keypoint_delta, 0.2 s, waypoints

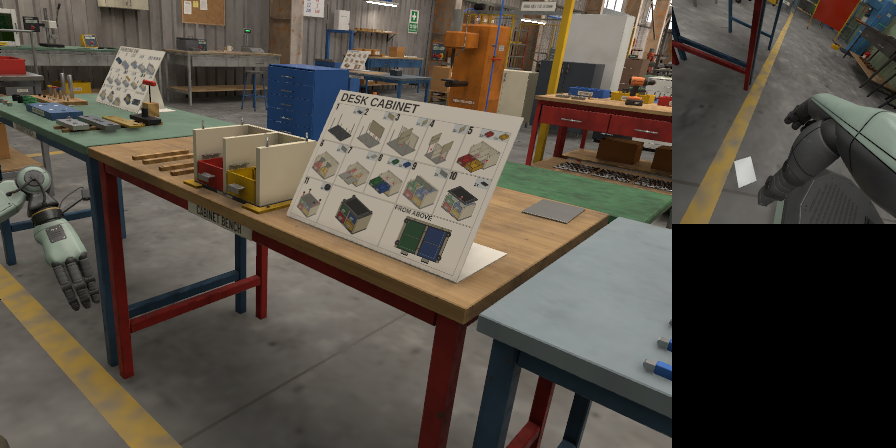R -558 587 1086, 14 98 15, 58 4 -81, 115, tips 20 -13 147, 27 125 149, 6 126 150, -16 126 146. Base. Camera 1233, 2 34 94, 100 -6 0

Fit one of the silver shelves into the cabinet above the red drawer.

R500506500500501500500501500t500499500i500500500r500500500 B500500500
